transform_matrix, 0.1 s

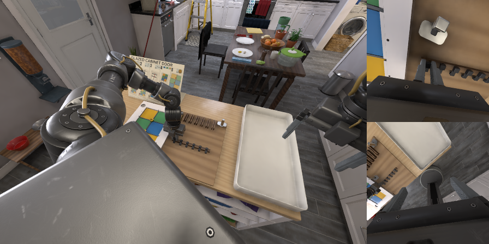R 456 -24 1304, 0 0 -100, 0 -100 0, 110. L 374 433 921, 0 0 -100, 48 -88 0, 13. Base. Head 48 50. Camera 102 58 1616, 43 48 -77, 74 -67 0
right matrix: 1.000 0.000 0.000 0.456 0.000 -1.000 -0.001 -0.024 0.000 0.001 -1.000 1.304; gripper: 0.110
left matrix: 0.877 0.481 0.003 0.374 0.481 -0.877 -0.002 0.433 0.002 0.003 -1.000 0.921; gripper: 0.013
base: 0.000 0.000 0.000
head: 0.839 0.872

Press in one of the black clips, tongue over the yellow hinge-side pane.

right matrix: 1.000 0.000 0.000 0.456 0.000 -1.000 0.000 -0.025 0.000 0.000 -1.000 1.305
left matrix: 0.877 0.480 0.002 0.375 0.480 -0.877 -0.002 0.433 0.001 0.002 -1.000 0.931; gripper: 0.000
head: 0.837 0.872
